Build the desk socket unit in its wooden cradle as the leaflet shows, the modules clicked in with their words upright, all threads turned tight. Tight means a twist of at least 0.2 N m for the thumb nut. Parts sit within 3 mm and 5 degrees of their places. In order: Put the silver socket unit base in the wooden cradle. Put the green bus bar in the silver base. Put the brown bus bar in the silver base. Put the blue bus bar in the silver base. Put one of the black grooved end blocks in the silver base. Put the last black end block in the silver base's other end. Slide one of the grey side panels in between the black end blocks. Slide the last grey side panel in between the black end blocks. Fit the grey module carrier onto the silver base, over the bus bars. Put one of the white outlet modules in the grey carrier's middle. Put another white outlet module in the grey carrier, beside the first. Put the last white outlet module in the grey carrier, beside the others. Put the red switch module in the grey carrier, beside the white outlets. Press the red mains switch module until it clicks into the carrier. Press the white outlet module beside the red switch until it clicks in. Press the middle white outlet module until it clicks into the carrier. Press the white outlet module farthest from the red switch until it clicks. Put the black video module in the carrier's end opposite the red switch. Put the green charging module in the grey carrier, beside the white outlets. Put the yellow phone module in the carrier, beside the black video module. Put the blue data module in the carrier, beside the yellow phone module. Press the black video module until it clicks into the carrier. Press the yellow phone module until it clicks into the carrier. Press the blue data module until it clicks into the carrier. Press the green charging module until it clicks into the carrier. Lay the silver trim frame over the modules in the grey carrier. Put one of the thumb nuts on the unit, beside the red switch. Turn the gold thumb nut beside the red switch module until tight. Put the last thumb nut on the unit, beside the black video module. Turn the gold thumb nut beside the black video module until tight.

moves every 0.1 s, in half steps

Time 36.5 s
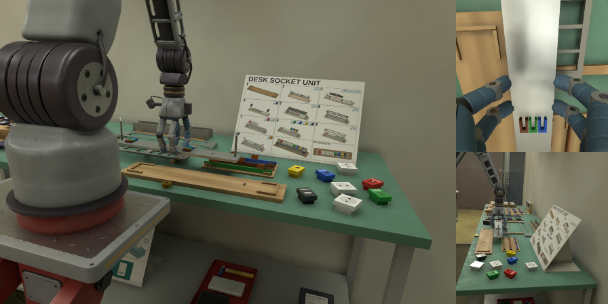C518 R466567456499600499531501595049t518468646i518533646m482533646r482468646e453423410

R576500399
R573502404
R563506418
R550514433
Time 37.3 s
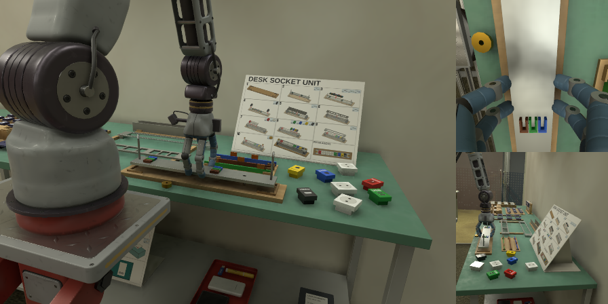C518 R485572430500600500531500595049t518468646i518533646m482533646r482468646e466422402

hold
R500506500
R500514498
R500516498
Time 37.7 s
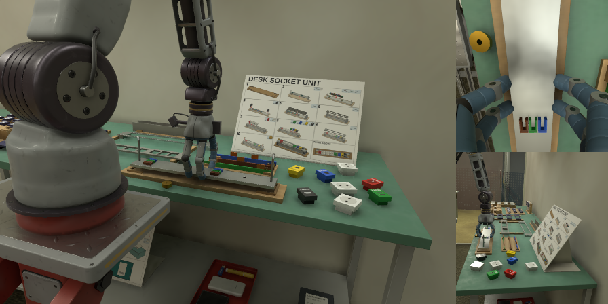C518 R485574430500600499530501595049t518468646i518533646m482533646r482468646e467423403

R500512500
R500508500
R500506500
R500506500
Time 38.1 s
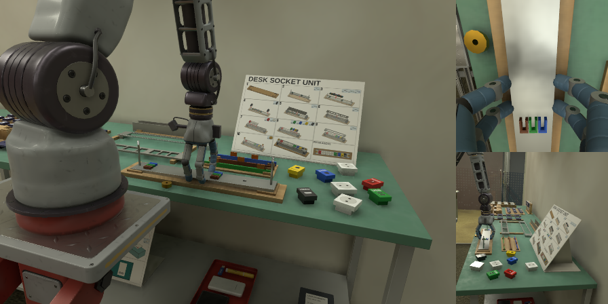C518 R485576430500600500530500595049t518468646i518533646m482533646r482468646e469424405

hold
R500506500
hold
hold
R500498500500500500500
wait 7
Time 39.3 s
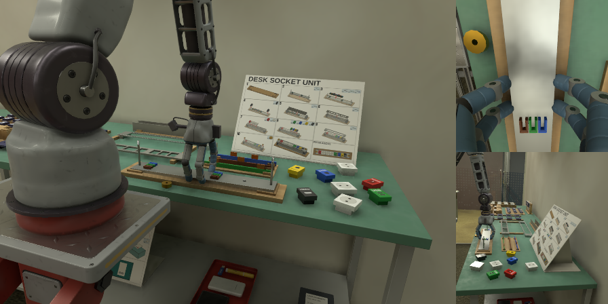C518 R485576430501600500530500595049t518468646i518533646m482533646r482468646e468424405

hold
R500500500t500524493i500466489m500466489r500533489
R500504500t500509498i500486497m500486497r500513497
R500508500t500499500i500500501m500500501r500500501
R500510498500500502500i500501500m500501500r500499500
hold
Rt500500499i500501500m500501500r500499500
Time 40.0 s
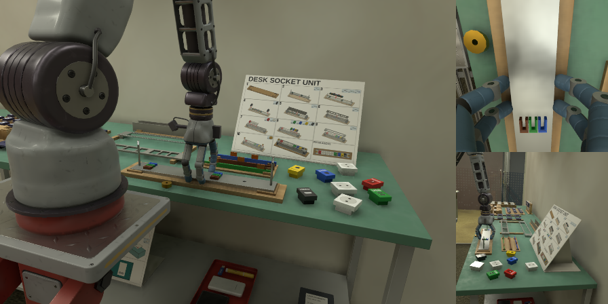C518 R485576430500600500530500595053t518466646i518535646m482535646r482467646e469424405

Rt500498500i500502500m500502500r500497501
Rt500495500i500506501m500506501r500493501
Rt500495501i500507501m500507501r500492502
Ri500507501m500507501r500491502
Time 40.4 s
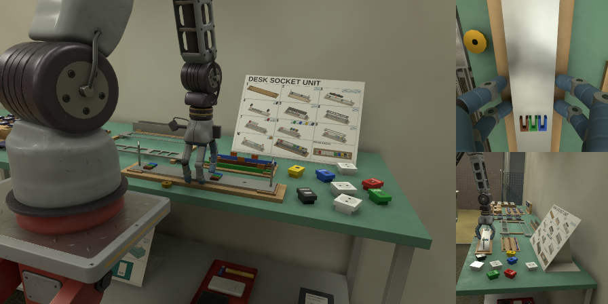C518 R485576430500600500530500595060t518461646i518537646m482537646r482465646e469424405

Ri500507501m500507501r500491502
Ri500507501m500507501r500490501
Rt500499500r500489501
Rr500489501
R500508500r500490501
